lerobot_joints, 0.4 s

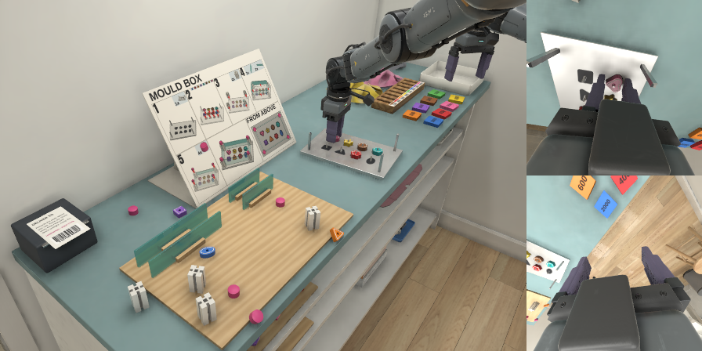R joints 36 -4 -7 66 3 -103 5, 619 -169 198, 0 0 -100, 0 -100 0, 94. L joints 50 -5 6 15 16 -64 31, 629 220 30, 0 0 -100, 71 -70 0, 34. Torso joints 651. Base. Camera -431 673 655, 81 -18 -57, -21 -98 1
{"right_j1.pos": 35.8, "right_j2.pos": -4.3, "right_j3.pos": -7.0, "right_j4.pos": 66.5, "right_j5.pos": 2.8, "right_j6.pos": -102.5, "right_j7.pos": 5.4, "right_grip.pos": 100, "left_j1.pos": 49.9, "left_j2.pos": -4.6, "left_j3.pos": 5.5, "left_j4.pos": 15.1, "left_j5.pos": 16.1, "left_j6.pos": -64.1, "left_j7.pos": 31.0, "left_grip.pos": 36, "t1.pos": 651.5, "forward.pos": 0.0, "left.pos": 0.0, "turn_left.pos": 0.0}

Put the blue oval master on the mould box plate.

{"right_j1.pos": 35.7, "right_j2.pos": -4.3, "right_j3.pos": -7.0, "right_j4.pos": 66.5, "right_j5.pos": 2.8, "right_j6.pos": -102.5, "right_j7.pos": 5.4, "right_grip.pos": 100, "left_j1.pos": 35.3, "left_j2.pos": -4.6, "left_j3.pos": 1.0, "left_j4.pos": 48.6, "left_j5.pos": 34.1, "left_j6.pos": -82.8, "left_j7.pos": 11.1, "left_grip.pos": 52, "t1.pos": 651.8, "forward.pos": 0.0, "left.pos": 0.0, "turn_left.pos": 0.0}
